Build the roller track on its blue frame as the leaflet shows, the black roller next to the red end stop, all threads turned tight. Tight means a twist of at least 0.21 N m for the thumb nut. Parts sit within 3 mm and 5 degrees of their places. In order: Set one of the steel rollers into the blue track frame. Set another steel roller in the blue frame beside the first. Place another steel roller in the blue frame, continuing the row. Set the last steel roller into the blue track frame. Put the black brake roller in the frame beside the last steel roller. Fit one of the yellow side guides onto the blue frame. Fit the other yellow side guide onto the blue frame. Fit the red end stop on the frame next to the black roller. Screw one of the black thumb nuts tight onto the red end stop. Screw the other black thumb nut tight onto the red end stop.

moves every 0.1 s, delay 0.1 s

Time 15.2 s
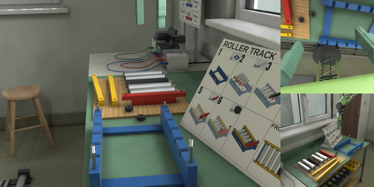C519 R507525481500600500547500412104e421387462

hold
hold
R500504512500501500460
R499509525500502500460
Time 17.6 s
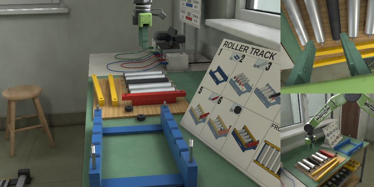C519 R503566592500600499519499402048e434431534

R498532546501504500500
R499535542501503500500
R499537532500502500500
R499536521500502499500
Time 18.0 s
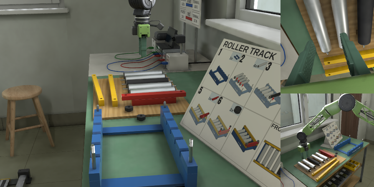C519 R503580610499600499514499401048e436447546

R500530510
R500520503501500500500
R500509500
hold
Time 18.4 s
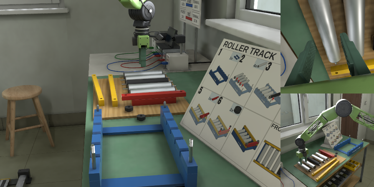C519 R503589612500600500513500401048e438454550

hold
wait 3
R500500499
hold
hold
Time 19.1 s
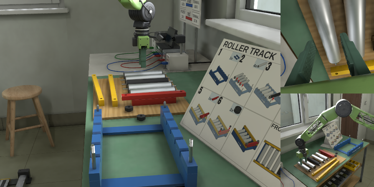C519 R503589612500600500513500401048e438453549

hold
R501509500
R502519500
R501527500
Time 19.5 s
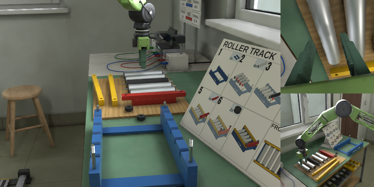C519 R503593612500600500513500401048e439456550

R500527500
R500522500
R500517500
R500508500
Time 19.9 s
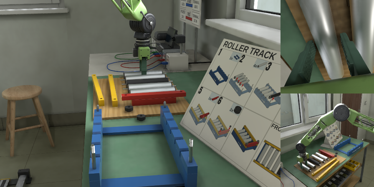C519 R503603612500600500513500401048e441462552

hold
hold
R500500499500500500460
R500500500500500500460
R500500500500500500460
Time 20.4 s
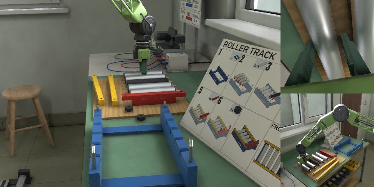C519 R503603612500600500513500401041e441463552

R500500500500500500460
hold
hold
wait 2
R500488499
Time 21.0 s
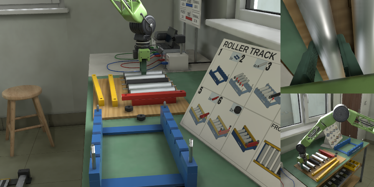C519 R503603612500600500513500401037e441463552

R500475498
R499460494
R499453488
R499452478
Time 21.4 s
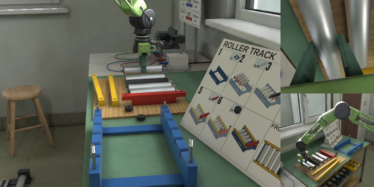C519 R503592610500600500513500401037e438452548

R498457468500501500500
R498467459
R497474453
R497482450
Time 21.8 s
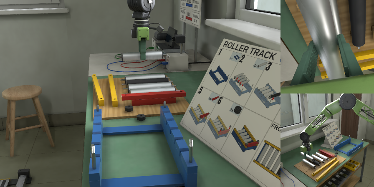C519 R502575596500600500512500401037e436435536

R496487448
R496492447
R496495446
R497498446
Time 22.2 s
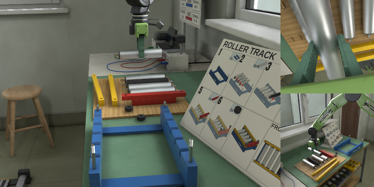C519 R500571573500600500512500401037e436424523

R497499447499501500500
R496499446
R496499446
R497499446
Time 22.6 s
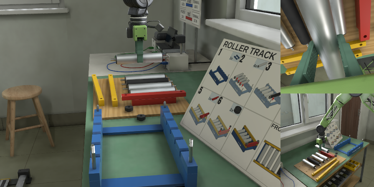C519 R499571550501600500511500401037e437416510

R497499447
R497498447500501501500
R496499446
R497499446
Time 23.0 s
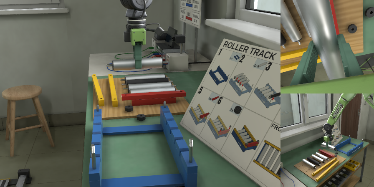C519 R497571528500600500511500401037e439411497

R496499447
R496500447
R497502446
R497504446
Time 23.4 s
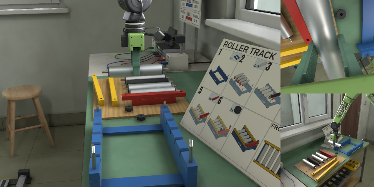C519 R496571505500600500511500401037e441408482

R497506447500501500500
R496512449
R497517452
R498524464499500500500
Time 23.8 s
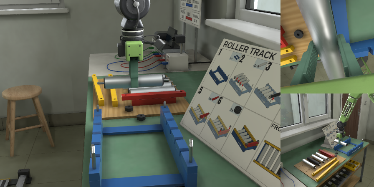C519 R494575482500600501510501400037e446409469

R498527477
R499524490
R500517496
R500509499
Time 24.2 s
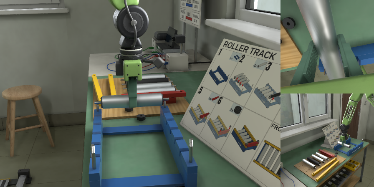C519 R494586474500600500510500400037e453415466

R500503500
hold
hold
hold
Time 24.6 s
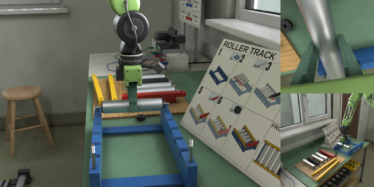C519 R494587474500600500510500400037e454416466

R500504501
R499509501
R500515500
R500517500
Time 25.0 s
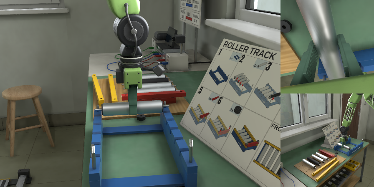C519 R494591474500600500510500400037e456419467

R500517500
R500514500
R499507500
R500503500500500500511
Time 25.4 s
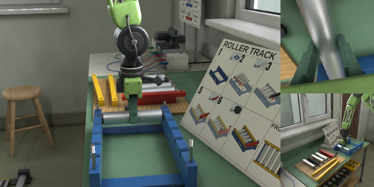C519 R494597474500600500510500400037e460424468

hold
hold
hold
hold
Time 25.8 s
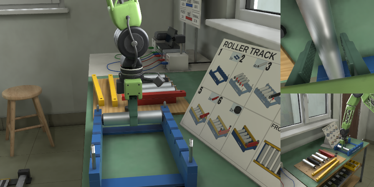C519 R494597474500600500510500400048e460424468

hold
R500488500
R500475501
R500461506
R501456515
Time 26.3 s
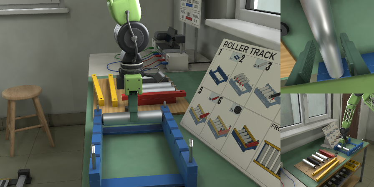C519 R494590474500600500510500400048e454416467

R502460529
R504470542
R505482551
R505487553
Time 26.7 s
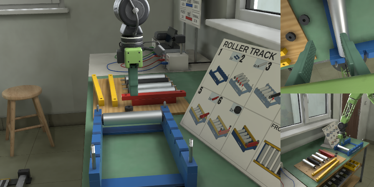C519 R495575488500600500510500400048e444408476

R504492554
R505496555500499500500
R505498556
R505499555
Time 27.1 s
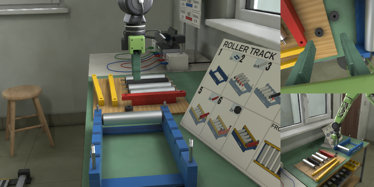C519 R497572511500600499510499401048e441410491

R505500555
R505501555501499500500
R504500555
R505500555
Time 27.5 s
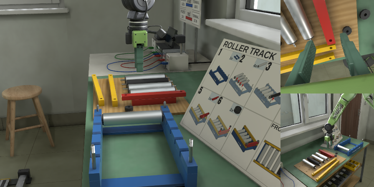C519 R499572535500600499511500401048e440416505

R505500555
R505501555
R505502555
R505503555
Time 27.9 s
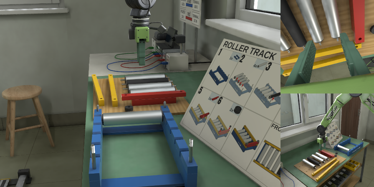C519 R501572558499600500511500401048e438423518

R505505555501499499500
R505507554
R505513553
R504519550500499500500
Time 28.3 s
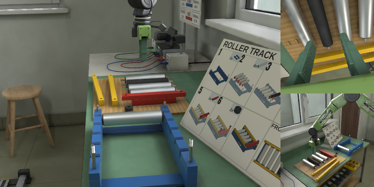C519 R504574581500600500512500401048e438433531

R503527538
R502531524
R502526510
R501519503
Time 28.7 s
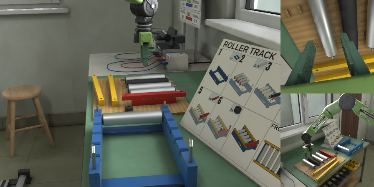C519 R505586596500600499513499401048e440445540

R499510500
hold
hold
hold
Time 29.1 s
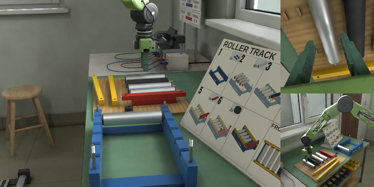C519 R505589596500600500513500401048e441447541

R501509500
R501519500
R501527500
R500527500
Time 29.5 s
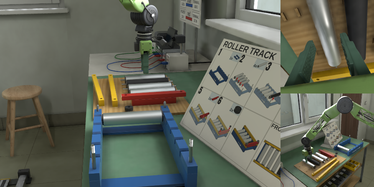C519 R505594596500600500513500401048e443451542

R500522500
R500515500
R500507500
hold
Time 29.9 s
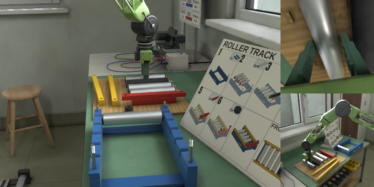C519 R505603596500600500513500401048e445456544

R500500500
R500500500500501500460
R500500500500501500460
R500500500500500500460
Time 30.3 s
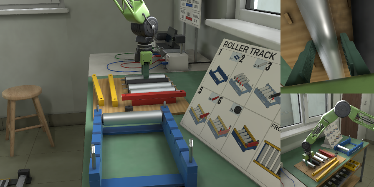C519 R505603596500600500512500401040e445456544

R500500500500500500461
R500500500500500500500
hold
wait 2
R500487500
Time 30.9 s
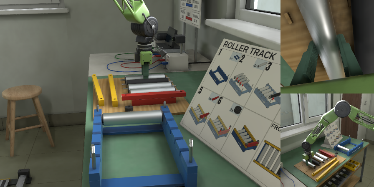C519 R505603596500600500512500401037e445456544

R500474498
R498459490
R497453481
R496454469500501500500
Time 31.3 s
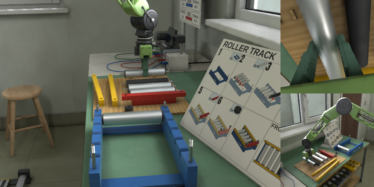C519 R505591593500600500512500401037e441444539

R494461460
R494471452500501501500
R493477449500502501500
R493483446
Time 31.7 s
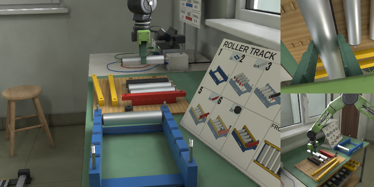C519 R502576576500600501511501401037e438428525

R492487445499501500500
R492490445499501500500
R492493446499502500500
R492496450
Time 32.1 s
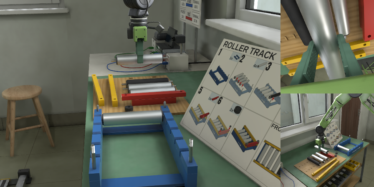C519 R499571553500600500509500400037e437417512

R493497456500501500500
R496498468500501500500
R497499479
R499500490
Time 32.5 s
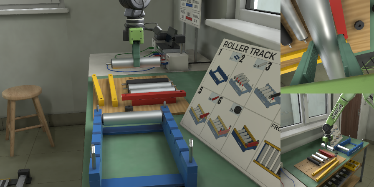C519 R496570536500600500507500400037e437413503

hold
hold
hold
B499497500
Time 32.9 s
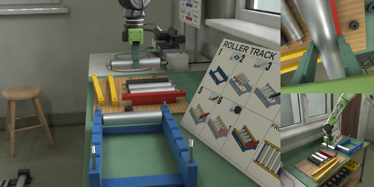C519 R496571535500600500507500400037e438413503

B495488501
B491476503
B486463505
R500499499 B482454507
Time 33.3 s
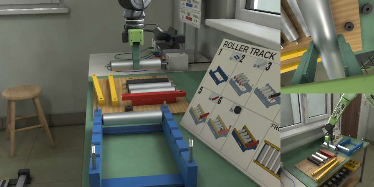C519 R497571527500600500508500400037e438413494

B479446508
B477442509
B476441509
B476443508
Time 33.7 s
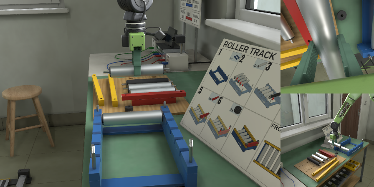C519 R497570505500600500510500401037e440412472

B478447508
B481454507
B484464505
B488475503
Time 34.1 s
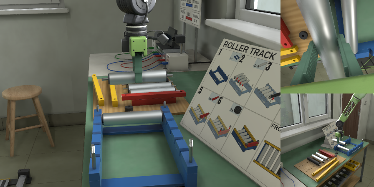C519 R498571487500600500512500401037e441412453

B494487502
hold
hold
hold
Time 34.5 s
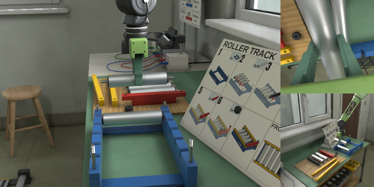C519 R498571485500600500513500401037e441412450

hold
hold
R500499498
R499499490
R498500480500501500500
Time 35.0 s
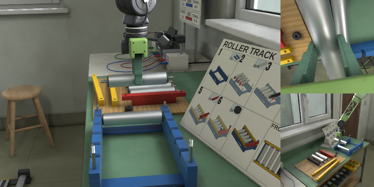C519 R498571484500600500513500401037e441412449

R496502467
R495506458500502500500
R495514455500502501500
R496521460
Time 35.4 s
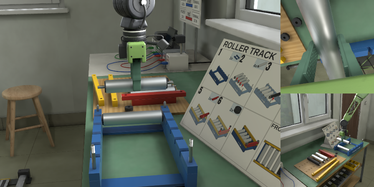C519 R496573469501600500510500401037e444410440

R497527473499501500500
R498527485
R499523495
R500516499
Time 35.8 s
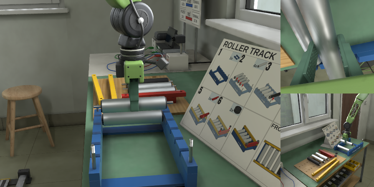C519 R495584459500600500509500400037e451417439

R500507500
hold
hold
hold
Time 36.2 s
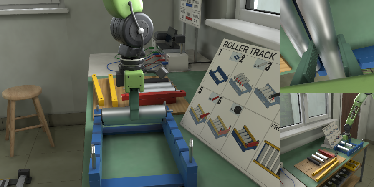C519 R495587459500600500509500400037e453418439

hold
hold
R500499501
hold
R500499501
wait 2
R500504500
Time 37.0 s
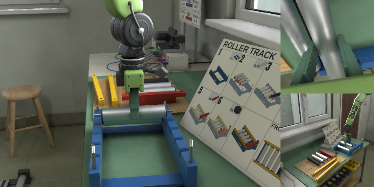C519 R495587459500600500509500400037e453418439

R500510500
R500516500
R500517499
R500516500
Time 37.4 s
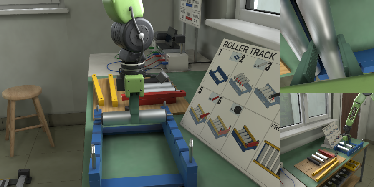C519 R495592459500600500509500400037e456423441

R500514500
R499508500
R500502500501500500511
hold
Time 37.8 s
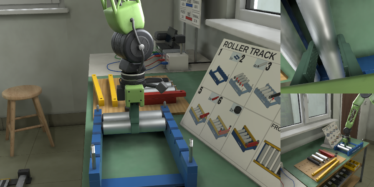C519 R495597459500600500509500400037e458426442

hold
hold
hold
hold
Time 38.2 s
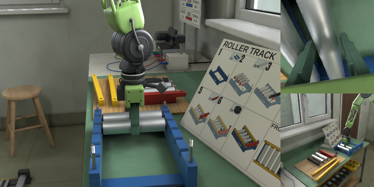C519 R495597459500600500509500400048e458426442

R500489500
R500476501
R500462505
R501457512
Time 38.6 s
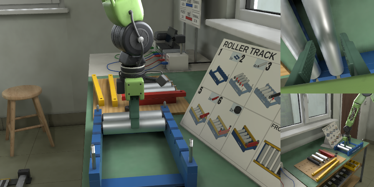C519 R495588460500600501509500400048e453419440

R503460527
R505470540
R507481548499499500500
R507487551
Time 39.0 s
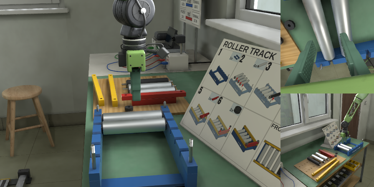C519 R497575475500600500510500400048e444413445

R507491553
R507495553
R507498553
R507499553501499500500
